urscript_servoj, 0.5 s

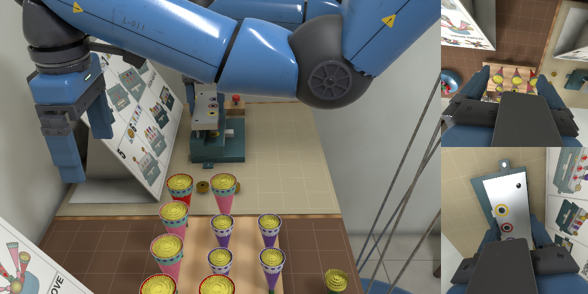R joints 3 12 83 0 -95 -97, 508 -235 886, 0 0 -100, 100 8 0, 58. L joints -3 29 84 0 -113 3, 596 187 1039, 0 0 -100, 0 -100 0, 94. Torso joints 805. Base. Camera 343 629 1343, 13 -83 -55, -99 -12 -5
servoj([0.0447, 0.2008, 1.4480, 0.0002, -1.6499, -1.6932]) # right
rq_move(98) # right
servoj([-0.0556, 0.5117, 1.4657, -0.0002, -1.9775, 0.0555]) # left
rq_move(0) # left
set_torso([0.805])
set_base([0.000, 0.000, 0.0000])

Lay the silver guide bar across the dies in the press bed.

servoj([0.0435, 0.2007, 1.4434, 0.0001, -1.6441, -1.6919]) # right
rq_move(125) # right
servoj([-0.0552, 0.5106, 1.4677, 0.0001, -1.9781, 0.0553]) # left
set_base([0.000, 0.000, -0.0001])
